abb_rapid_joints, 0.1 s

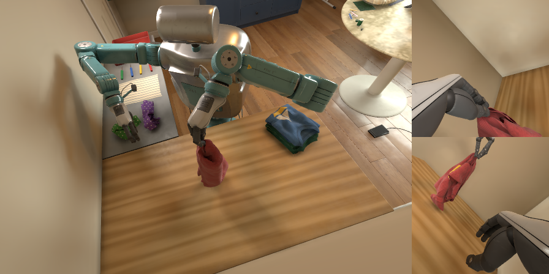R joints 131 61 -103 127 83 -41 29, 517 -133 181, 18 19 -96, 68 69 26, 41, tips 15 19 124, 21 75 125, 4 75 125. L joints 135 51 -74 115 78 -90 59, 541 195 345, 26 -2 -97, -96 9 -26, 0, tips 15 -40 126, 21 -52 126, 6 -48 124. Torso joints 154. Base. Camera 789 379 818, -46 -30 -83, -39 91 -12
T_ROB_R: MoveAbsJ [131.1,61.3,-103.2,126.8,82.8,-41.3,28.7], vmax, fine, tool0;
T_ROB_R: g_MoveTo 41.3;
T_ROB_R: Set_thumb [15.4,18.6,124.0];
T_ROB_R: Set_index [21.1,75.0,125.4];
T_ROB_R: Set_middle [3.7,74.8,125.0];
T_ROB_L: MoveAbsJ [134.7,50.7,-74.4,115.0,77.6,-89.8,58.5], vmax, fine, tool0;
T_ROB_L: g_MoveTo 0.0;
T_ROB_L: Set_thumb [15.5,-39.9,125.7];
T_ROB_L: Set_index [21.5,-51.7,126.1];
T_ROB_L: Set_middle [5.5,-47.8,124.4];
Set_torso [153.6];
Set_base [0.0,0.0,0.0];

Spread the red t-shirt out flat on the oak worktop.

T_ROB_R: MoveAbsJ [125.8,58.2,-102.0,119.9,91.4,-33.4,13.3], vmax, fine, tool0;
T_ROB_R: g_MoveTo 41.7;
T_ROB_R: Set_thumb [15.5,18.3,124.1];
T_ROB_R: Set_index [21.0,75.5,125.3];
T_ROB_R: Set_middle [3.4,75.3,125.1];
T_ROB_L: MoveAbsJ [135.8,50.6,-73.6,114.5,77.6,-90.6,58.2], vmax, fine, tool0;
T_ROB_L: Set_thumb [21.0,-82.9,101.2];
T_ROB_L: Set_index [18.1,-22.7,110.6];
T_ROB_L: Set_middle [4.8,-36.3,117.2];
